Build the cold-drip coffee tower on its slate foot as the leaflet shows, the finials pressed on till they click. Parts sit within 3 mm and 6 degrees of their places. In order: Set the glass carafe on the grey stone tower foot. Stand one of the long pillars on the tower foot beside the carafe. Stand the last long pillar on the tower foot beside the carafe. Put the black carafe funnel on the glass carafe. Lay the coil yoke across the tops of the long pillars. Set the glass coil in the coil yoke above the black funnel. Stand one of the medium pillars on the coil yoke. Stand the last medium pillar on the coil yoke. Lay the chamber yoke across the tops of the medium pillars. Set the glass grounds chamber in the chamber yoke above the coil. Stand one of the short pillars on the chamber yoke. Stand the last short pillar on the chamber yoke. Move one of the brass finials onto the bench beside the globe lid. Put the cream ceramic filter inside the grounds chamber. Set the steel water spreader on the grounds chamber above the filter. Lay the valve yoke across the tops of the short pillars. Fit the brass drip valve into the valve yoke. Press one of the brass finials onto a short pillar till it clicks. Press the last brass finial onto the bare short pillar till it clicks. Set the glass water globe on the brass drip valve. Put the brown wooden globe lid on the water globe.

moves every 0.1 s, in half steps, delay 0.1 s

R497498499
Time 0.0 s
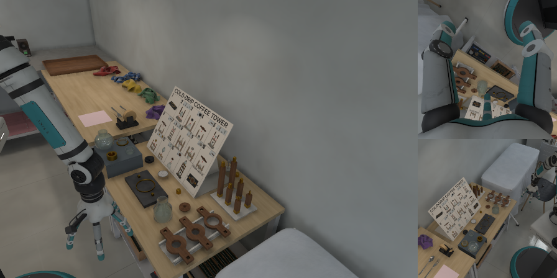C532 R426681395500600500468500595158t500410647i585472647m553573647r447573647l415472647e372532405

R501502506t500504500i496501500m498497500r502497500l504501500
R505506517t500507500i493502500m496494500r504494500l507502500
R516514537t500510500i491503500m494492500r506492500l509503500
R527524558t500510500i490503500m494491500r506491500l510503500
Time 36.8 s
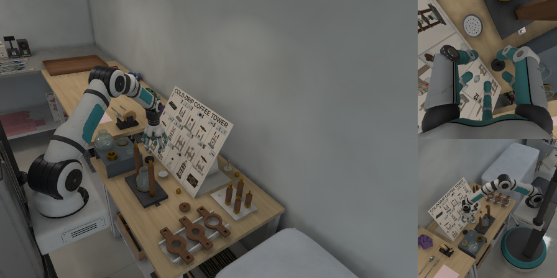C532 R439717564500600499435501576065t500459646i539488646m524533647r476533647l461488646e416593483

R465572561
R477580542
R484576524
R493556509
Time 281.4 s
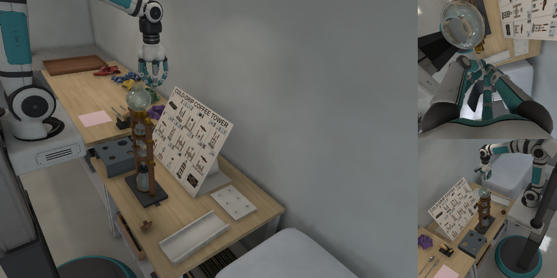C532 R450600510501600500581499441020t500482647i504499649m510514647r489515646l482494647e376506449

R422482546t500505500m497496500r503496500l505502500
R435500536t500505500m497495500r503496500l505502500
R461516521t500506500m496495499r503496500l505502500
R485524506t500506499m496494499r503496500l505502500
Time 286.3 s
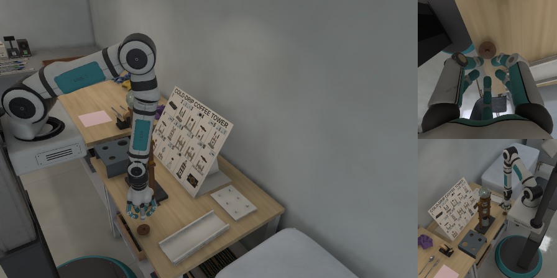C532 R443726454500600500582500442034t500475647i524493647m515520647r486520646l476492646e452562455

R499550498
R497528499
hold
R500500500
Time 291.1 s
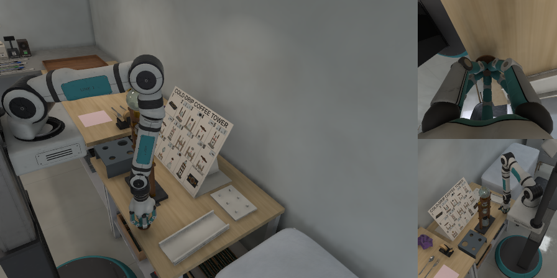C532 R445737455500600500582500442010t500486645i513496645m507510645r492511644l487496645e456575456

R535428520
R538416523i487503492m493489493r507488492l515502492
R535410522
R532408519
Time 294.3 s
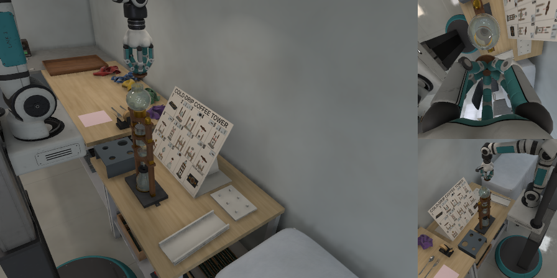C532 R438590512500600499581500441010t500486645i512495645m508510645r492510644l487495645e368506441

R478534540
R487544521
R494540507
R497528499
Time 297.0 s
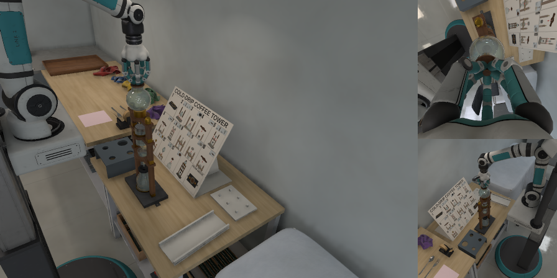C532 R434605520500600501581500441010t500486645i513495645m508510645r492510644l487495645e373506446

R500500496t500499500i501500500m500501500r500501500l499500500
R501498497t500499500m500501500r500501500
Ri501500500m501501500r499501500l499500500
Rt500499500l499499500
Rt500495500i505498500m503504500r497504500l495498500
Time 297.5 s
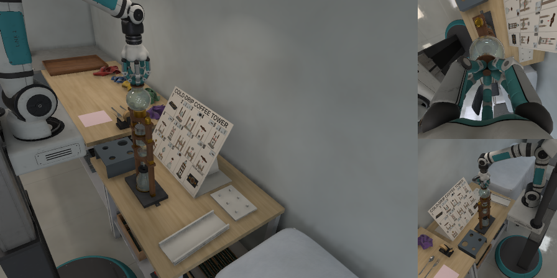C532 R434605520500600501581500441014t500484645i515495645m509511645r491512645l485495645e373506446

R500496496t500489500i509497500m506509500r494508500l489496500
R500488496t500487501i513496501m508512501r492511501l486496501
R502476495t500487501i514496502m509513502r491512502l486496502
R505458487t500488500i514496501m509512501r491512501l488496501
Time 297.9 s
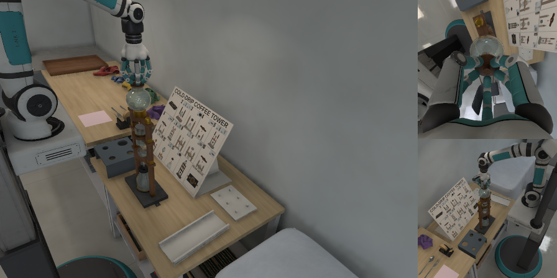C532 R434604520500600501581500441035t500472646i524492646m515520646r485520645l474492646e373506446

R512446473t500489501i513496501m508511501r492511501l489496501
R525454450t500488500i512496500m507511500r492511500l488496500
R536470431t500488500i512496500m507510500r493511500l488496500
R543478421t500488500i512496500m507510500r493510500l488496500
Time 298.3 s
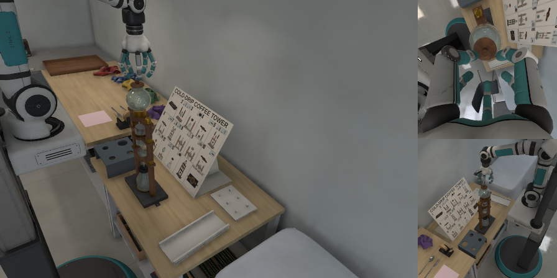C532 R437595513500600501581501441066t500458647i539488647m524533647r476533646l461487647e369506442

R544480418t500491500i510497500m506508500r494509500l490497500
R540480424l494498500
R535482433499500498500
R525486450r499501500
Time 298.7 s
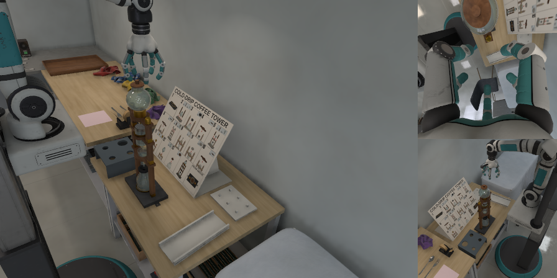C532 R446591497500600501581501441088t500448647i549484647m530542647r470542646l451484647e365506440

R517492469m501501500
R509496485
hold
hold
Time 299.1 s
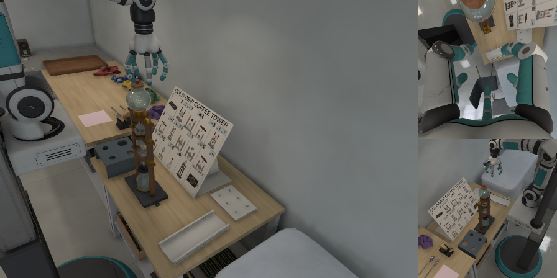C532 R449589491500600501581500441089t500447647i550484647m531543647r469543646l450484647e363507440

hold
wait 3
R500500500
hold
hold
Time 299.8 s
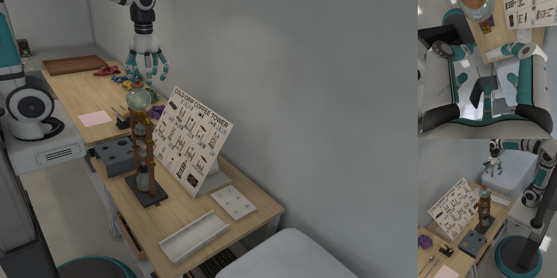C532 R449589492501600501581500441089t500447647i550484647m531543647r469543646l450484647e364507440

hold
hold
hold
hold
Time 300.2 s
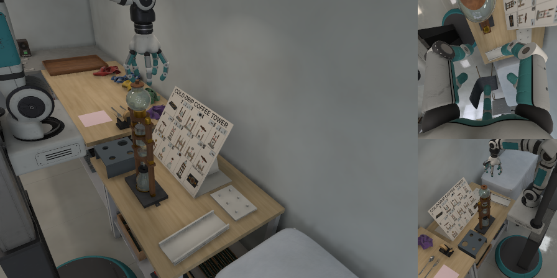C532 R449589492501600501581500441089t500447647i550484647m531543647r469543646l450484647e364507440

hold
hold
hold
hold
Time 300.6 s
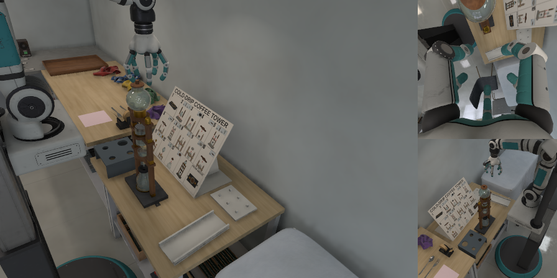C532 R449589492501600501581500441089t500447647i550484647m531543647r469543646l450484647e364507440

done
